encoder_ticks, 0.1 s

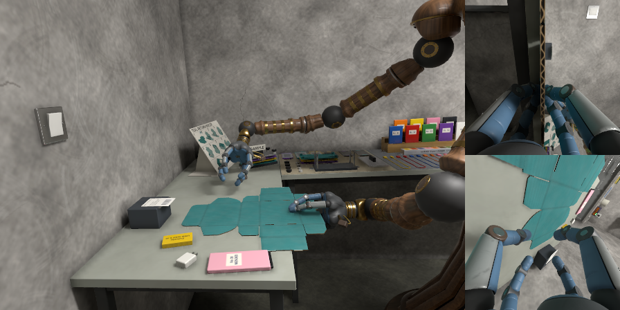R joints 36 54 -60 56 95 -71 -58, 878 -173 890, 21 77 -60, 41 49 77, 70, tips 0 -45 179, 44 0 179, 0 45 179, -44 0 179. L joints 31 42 -129 94 -55 -94 -23, 636 -1 800, 100 3 1, -3 71 71, 5, tips 0 11 179, 13 -1 179, 1 -14 179, -12 0 179. Torso joints 356. Base. Camera 701 992 1236, 14 -97 -21, -99 -13 -8
2459,2663,1366,2688,3128,1243,1384,70,0,-45,179,44,0,179,0,45,179,-44,0,179,2406,2530,582,3113,1421,984,1786,5,0,11,179,13,-1,179,1,-14,179,-12,0,179,356,0,0,2048

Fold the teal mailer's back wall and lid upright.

2450,2656,1391,2658,3157,1242,1410,70,0,-45,179,44,0,179,0,44,179,-45,0,179,2391,2521,582,3075,1386,973,1815,0,0,-12,164,-19,1,157,0,17,158,18,0,157,356,0,0,2048
